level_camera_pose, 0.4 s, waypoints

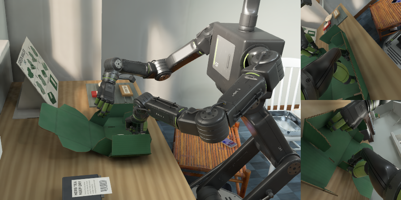R -161 670 1257, -36 93 -8, 22 0 -97, 0, tips 14 39 123, 24 51 125, 5 50 124, -10 41 56, -22 41 52. L 6 717 1150, 2 99 -10, 28 -10 -95, 63, tips 15 -8 124, 24 -86 126, 7 -85 125, -10 -40 66, -21 -39 59. Base. Camera 739, 3 42 91, 100 -7 0
R460667564464593492522500403000t500500500i500500500m500500500r500500500l500500500 L502679538502599490528490405063t500500500i500500500m500500500r500500500l500500500 B500500500

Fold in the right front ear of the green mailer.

R469670566448584488523500403001t507538477i494480489m499481488r499501499l500501500 L502684536504599485528484405069i498493500m500495501
